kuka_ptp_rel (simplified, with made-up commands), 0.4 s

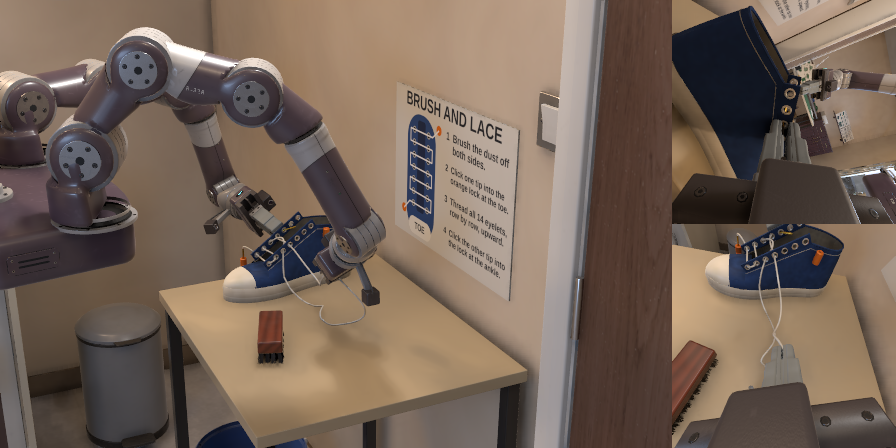R joints 30 36 58 58 -119 -62 5, 470 -229 115, 25 74 -62, 94 -3 35, 1. L joints 9 87 -2 78 -98 -86 74, 498 36 107, 4 -99 -11, -54 -11 83, 8. Torso joints 790. Base. Camera -353 -1557 782, 50 80 -35, 85 -53 -1

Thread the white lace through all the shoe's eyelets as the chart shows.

R: GRIP(0.0)
L: PTP_REL {A1 0.04, A2 -0.05, A3 0.00, A4 0.06, A5 -0.04, A6 0.03, A7 0.03}
L: GRIP(0.0)
